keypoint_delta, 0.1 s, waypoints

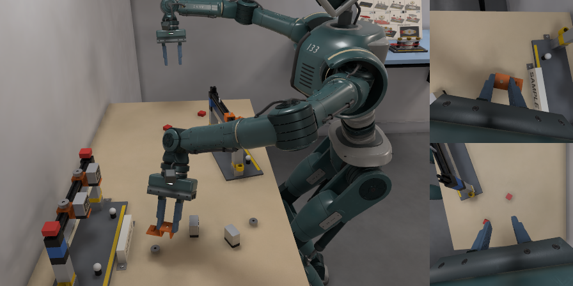R -168 477 1439, 4 97 -26, -99 0 -15, 43. L -122 641 693, -14 87 -48, -97 -1 26, 28. Base. Camera 734, -1 51 86, 100 1 0

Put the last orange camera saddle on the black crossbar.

R502500502501501498492499497 L500500501527499493472498507 B496513544
